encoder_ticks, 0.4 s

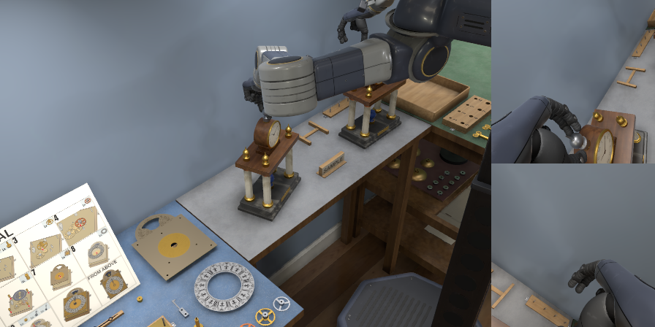R joints 75 83 -104 119 42 -64 68, 448 -280 1134, 0 0 -100, 98 -18 0, 56, tips 15 11 125, 24 82 125, 6 82 125, -10 40 66, -22 39 59. L joints 64 94 -110 110 80 -34 12, 460 190 1134, 0 0 -100, -79 62 1, 26, tips 15 -26 124, 24 -68 125, 7 -68 126, -10 -39 64, -21 -39 58. Torso joints 794. Base. Camera -210 1108 1889, 49 -60 -63, -80 -59 -7
2898,2990,862,3406,2527,1324,2822,56,15,11,125,24,82,125,6,82,125,-10,40,66,-22,39,59,2776,3120,801,3295,2953,1663,2188,26,15,-26,124,24,-68,125,7,-68,126,-10,-39,64,-21,-39,58,794,0,0,2048

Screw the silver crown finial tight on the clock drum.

2899,2987,860,3404,2524,1326,2821,57,15,11,125,24,82,125,6,82,125,-10,40,66,-21,39,59,2734,2934,901,3387,2515,1278,2776,26,15,-26,124,24,-67,125,7,-68,126,-10,-41,66,-21,-39,59,796,0,0,2048
